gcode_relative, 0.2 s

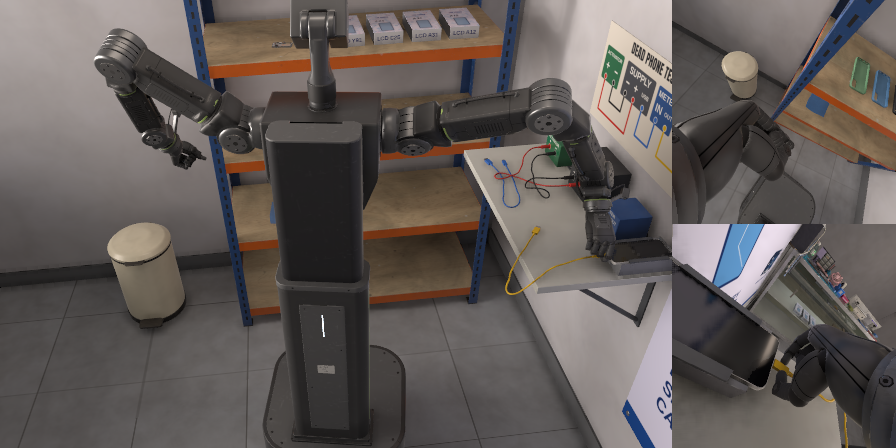R -23 -676 29, -6 0 -100, -100 -7 5, 3, tips 13 28 91, 16 49 93, 5 38 52, -9 36 47, -18 35 43. L 272 394 113, 25 -78 -57, -53 -60 60, 0, tips 18 -37 68, 15 -40 105, 5 -37 63, -8 -33 56, -19 -32 50. Base. Camera -1220 -173 1026, 79 10 -60, 9 -99 -4

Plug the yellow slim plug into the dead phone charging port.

T1 G91 G1 X-1.0 Y4.3 Z11.1 A-1.0 B-0.2 C0.3 S5.4
T1 M100 (thumb) 0.0 -2.2 0.0
T1 M100 (index) -0.5 1.7 0.1
T2 G91 G1 X0.1 Y-0.8 Z0.3
